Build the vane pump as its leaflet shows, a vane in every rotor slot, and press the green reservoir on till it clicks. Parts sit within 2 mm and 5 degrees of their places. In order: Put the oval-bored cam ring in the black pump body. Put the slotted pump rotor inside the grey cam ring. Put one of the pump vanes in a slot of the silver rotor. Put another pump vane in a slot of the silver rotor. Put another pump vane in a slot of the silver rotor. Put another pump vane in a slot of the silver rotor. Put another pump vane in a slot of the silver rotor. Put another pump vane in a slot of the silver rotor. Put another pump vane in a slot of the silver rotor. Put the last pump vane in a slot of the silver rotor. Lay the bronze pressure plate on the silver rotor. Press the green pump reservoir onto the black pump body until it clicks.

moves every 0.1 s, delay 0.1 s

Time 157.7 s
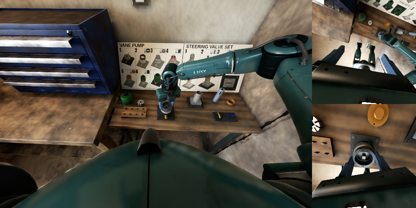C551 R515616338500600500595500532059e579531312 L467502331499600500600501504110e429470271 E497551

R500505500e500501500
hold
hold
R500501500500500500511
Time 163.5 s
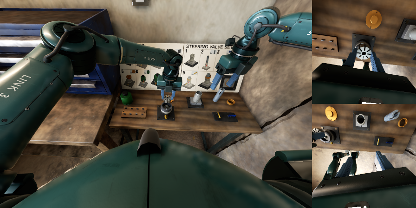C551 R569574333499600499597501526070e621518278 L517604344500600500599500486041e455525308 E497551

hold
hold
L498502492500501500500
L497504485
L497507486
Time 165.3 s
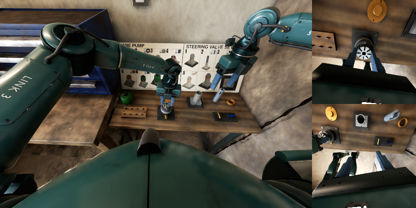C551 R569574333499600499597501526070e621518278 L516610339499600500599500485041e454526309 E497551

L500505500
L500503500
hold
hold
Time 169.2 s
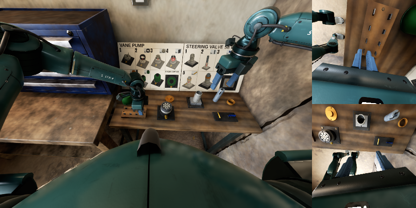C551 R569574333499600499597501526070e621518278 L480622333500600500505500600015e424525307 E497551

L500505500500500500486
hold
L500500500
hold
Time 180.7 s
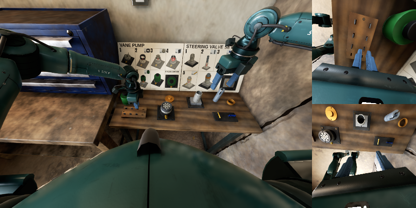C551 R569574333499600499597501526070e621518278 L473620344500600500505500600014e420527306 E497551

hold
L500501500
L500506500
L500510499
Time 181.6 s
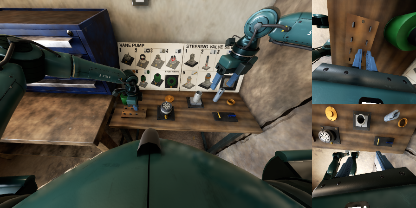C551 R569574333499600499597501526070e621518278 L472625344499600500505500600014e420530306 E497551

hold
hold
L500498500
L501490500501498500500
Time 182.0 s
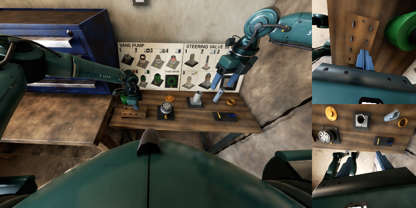C551 R569574333499600499597501526070e621518278 L472625344500600500505500600002e421530306 E497551

L506481500501495500500
L520474499500489500500
L535471498499482500500
L548473498500476500500
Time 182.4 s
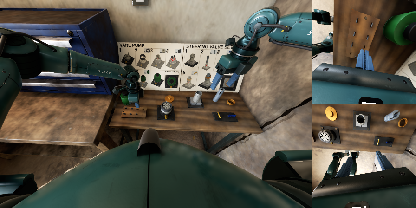C551 R569574333499600499597501526070e621518278 L476617343500600500496500600002e422525306 E497551

L555477498500472500500e544486505
L559481497500471500500
L559485497500472500500
L553491496500476500500
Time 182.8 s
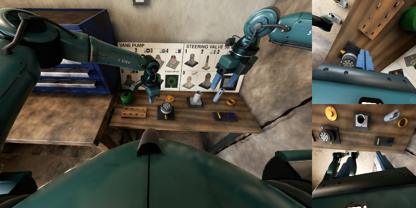C551 R569574333499600499597501526070e621518278 L498607342499600500458500591002e439520308 E497551

L543497497500481500500
L528503499501488500500
L515507500501494499500
L505505500
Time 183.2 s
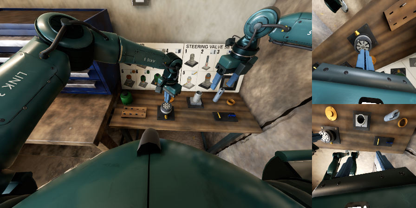C551 R569574333499600499597501526070e621518278 L517605341499600500434499575002e456522308 E497551

hold
hold
hold
L500501500
L500503501499500501500
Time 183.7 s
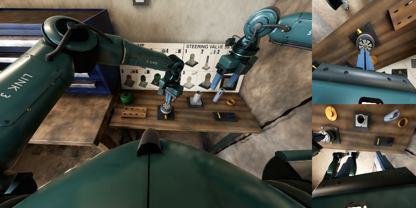C551 R569574333499600499597501526070e621518278 L518607341500600501433499574002e457523308 E497551

L499505501
L499506501
L500506500
L500505500
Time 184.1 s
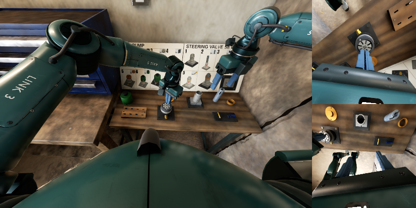C551 R569574333499600499597501526070e621518278 L518609341499600500433500574002e457525308 E497551

L500500500
hold
hold
hold
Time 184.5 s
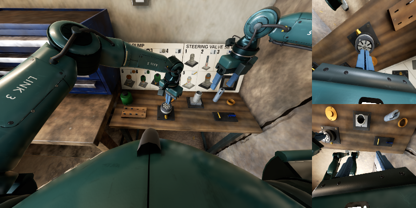C551 R569574333499600499597501526070e621518278 L518609341499600500433499574002e457525308 E497551

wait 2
L501498499500499500500
L501497499500499499500
L501497499
hold
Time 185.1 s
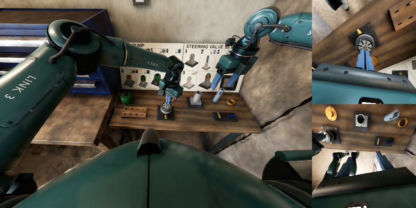C551 R569574333499600499597501526070e621518278 L518608341499600500432500574002e457524308 E497551

hold
hold
L500500501
L500501502
L500502501
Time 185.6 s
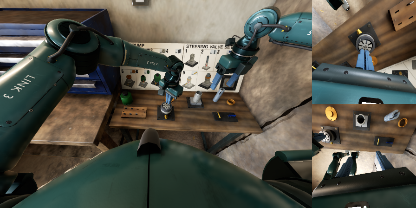C551 R569574333499600499597501526070e621518278 L518608341500600500432500574002e457524308 E497551

L499504500
L499506500
L500506500
L500506500501501501500
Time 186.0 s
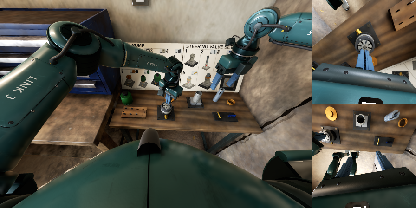C551 R569574333499600499597501526070e621518278 L518609341500600500432500574002e457525308 E497551

L500506500
L500506499
L500504500
L500502500
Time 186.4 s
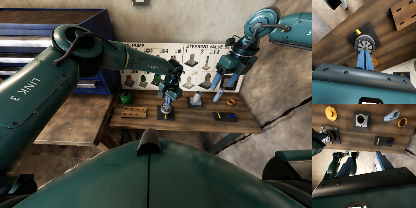C551 R569574333499600499597501526070e621518278 L518612341499600501433499574002e458527308 E497551

hold
hold
L500500500500500500510
L500500500500500500507
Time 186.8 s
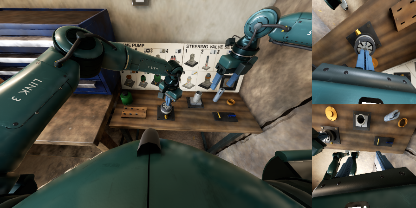C551 R569574333499600499597501526070e621518278 L518612341499600501433499574002e458527308 E497551

hold
L499493500500501500500
L497485500500502500506
L487484498500507500500
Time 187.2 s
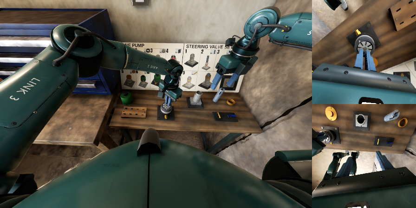C551 R569574333499600499597501526070e621518278 L518610341499600501434499575008e458526308 E497551

L473489496499512500500
L458497493499518500500
L446506491500525500500
L440514490500529500500
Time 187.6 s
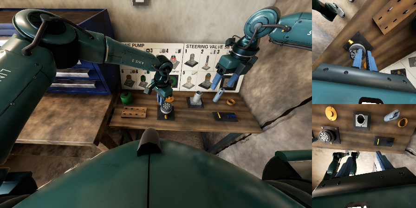C551 R569574333499600499597501526070e621518278 L504607339499600500451499587014e446521308 E497551

L440519490499530500500
L445522490499528500500e454505492
L452523491499524500500e464506492
L464521494500517500500e473512494
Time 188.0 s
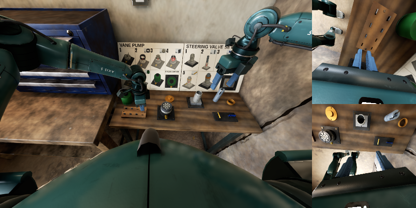C551 R569574333499600499597501526070e621518278 L480615335500600500492500600014e424521306 E497551

L480518497500510500500e480518496
L491511499e489514498
hold
hold
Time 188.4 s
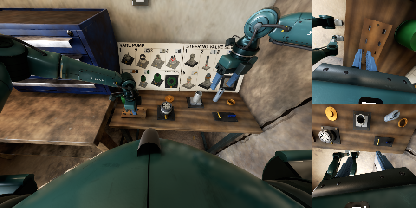C551 R569574333499600499597501526070e621518278 L471622334500600500505500600014e415527304 E497551

hold
L500500500
L500502500
L500506500500501500500
L500509500
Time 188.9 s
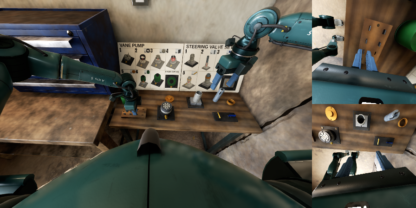C551 R569574333499600499597501526070e621518278 L471622334500600500505500600014e415527304 E497551

L500507500
hold
L500501500
L500500500500500500486
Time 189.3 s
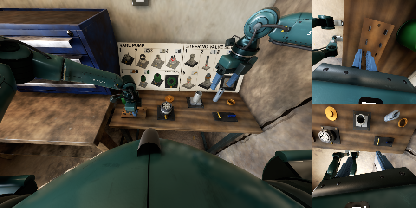C551 R569574333499600499597501526070e621518278 L471625334500600500506500600014e415529305 E497551

hold
hold
hold
hold
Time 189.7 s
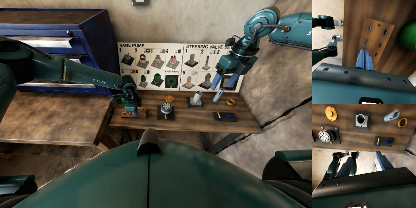C551 R569574333499600499597501526070e621518278 L471625334500600500506500600002e416529305 E497551

hold
L500498500
L501489500
L506480501
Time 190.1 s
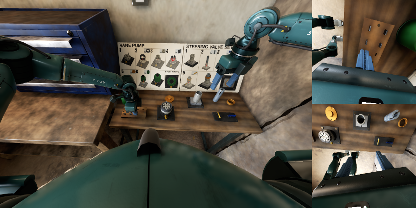C551 R569574333499600499597501526070e621518278 L471624334500600500506500600002e415529304 E497551

L518474503
L531471505
L543473507
L550476507
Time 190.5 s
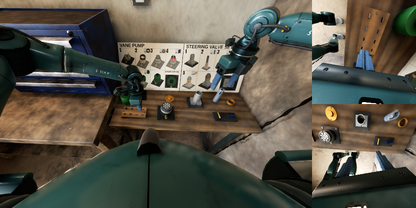C551 R569574333499600499597501526070e621518278 L481613335500600500505500600002e419524305 E497551

L553481507
L551486508500499500500e546499506
L544492507
L534497505
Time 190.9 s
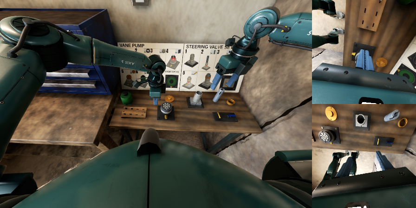C551 R569574333499600499597501526070e621518278 L503605338499600499505501600002e437523309 E497551

L520504503
L509507502
hold
L500502500
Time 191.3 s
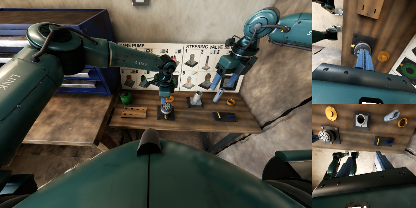C551 R569574333499600499597501526070e621518278 L511607339499600500505500600002e447526309 E497551

hold
hold
L500501500
L500503500
L501505499500499500500
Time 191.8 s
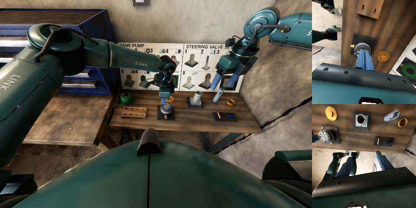C551 R569574333499600499597501526070e621518278 L511607339499600500505500600002e447526309 E497551

L501505499
L500505500
L500506501
L500506500
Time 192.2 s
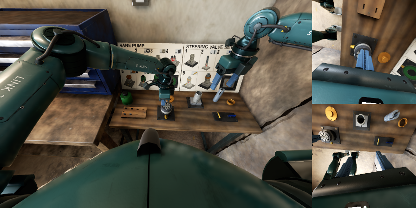C551 R569574333499600499597501526070e621518278 L511609339499600500504500600002e447527309 E497551

L500506500500501500500
L500506500
L500505500
L500503500
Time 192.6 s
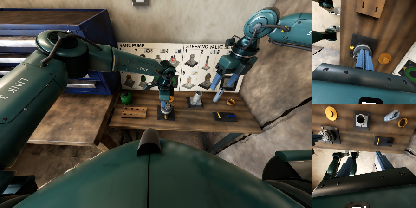C551 R569574333499600499597501526070e621518278 L511612339499600500505500600002e448529309 E497551

hold
hold
L500500500500500500510
L500500500500500500507
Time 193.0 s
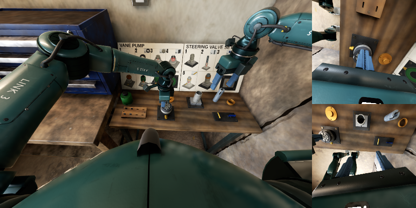C551 R569574333499600499597501526070e621518278 L511613339499600500505500600004e448529309 E497551

hold
L499494500
L498486500500500500506
L488483501
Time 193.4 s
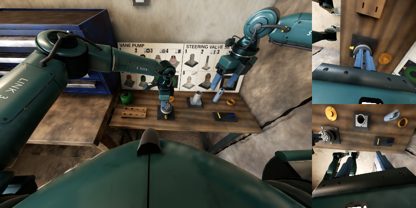C551 R569574333499600499597501526070e621518278 L511611339499600500505500600008e448529309 E497551

L474488503
L458497504
L445506505
L439514506e454499493
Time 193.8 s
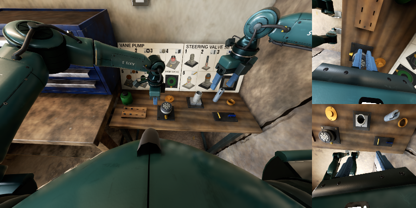C551 R569574333499600499597501526070e621518278 L497607341500600500505500600014e438525309 E497551

L439519506
L442522506
L449523504
L462522503
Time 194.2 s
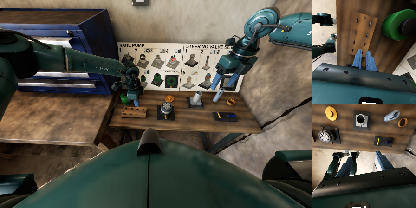C551 R569574333499600499597501526070e621518278 L472615343500600500505500600014e419526305 E497551

L477518502
L490511501
L497505500
hold
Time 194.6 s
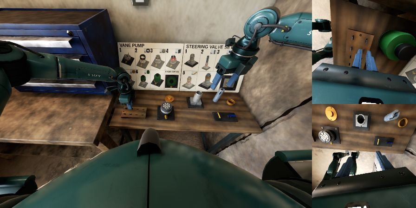C551 R569574333499600499597501526070e621518278 L463622344500600500505500600014e412530303 E497551

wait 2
L501504500500501500500
L501508500
L500507500
L500504500500500500486
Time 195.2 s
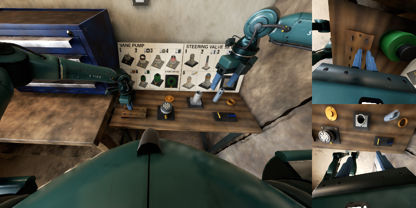C551 R569574333499600499597501526070e621518278 L463624344500600500506500600014e412531303 E497551

hold
hold
hold
L501498501
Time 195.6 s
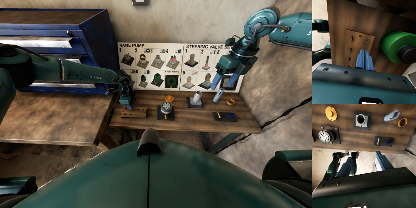C551 R569574333499600499597501526070e621518278 L463625344500600500506500600002e413532304 E497551

L502488501500502500500
L505476500500506500500
L519467499501512500500
L534464499500518500500e519480505
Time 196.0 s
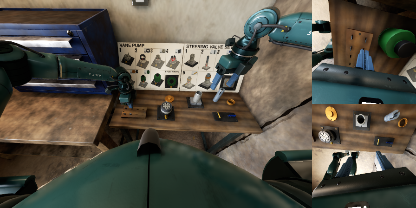C551 R569574333499600499597501526070e621518278 L464620344500600500510500600002e412529303 E497551

L548469499500523500500
L557476500500526500500
L563484499500528500500
L564489498500527500500
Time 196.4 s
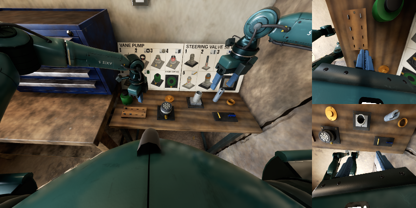C551 R569574333499600499597501526070e621518278 L483606344499600500541500591002e424523307 E497551

L558496498500523500500
L549501499500518500500
L532507499500511499500
L516509500501506499500
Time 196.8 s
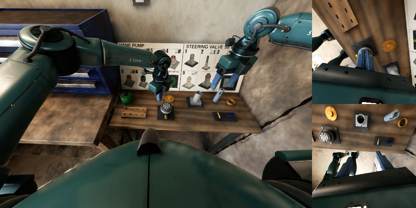C551 R569574333499600499597501526070e621518278 L508604343499600500570501572002e445527309 E497551

L505506500
L501502500
hold
hold
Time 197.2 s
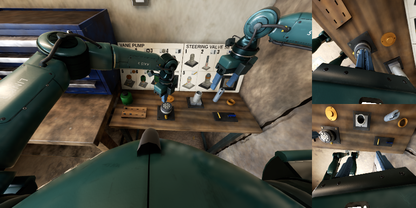C551 R569574333499600499597501526070e621518278 L512606343500600501573500568002e448529309 E497551

L500501500
L500504500499501500500
L501506500
L501506499
L500505500
